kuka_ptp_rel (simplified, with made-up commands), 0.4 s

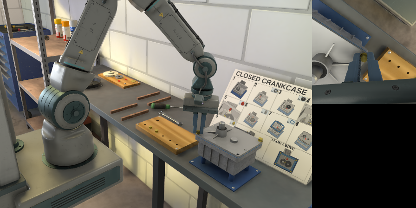R joints -2 24 -37 120 22 43 94, 430 -200 140, 0 0 -100, -62 79 0, 11. Torso joints 553. Base. Camera -213 -694 582, 61 68 -40, 75 -66 2

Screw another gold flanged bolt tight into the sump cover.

PTP_REL {A1 -0.25, A2 -0.01, A3 -0.20, A4 0.09, A5 0.09, A6 0.00, A7 0.95}
GRIP(27.2)
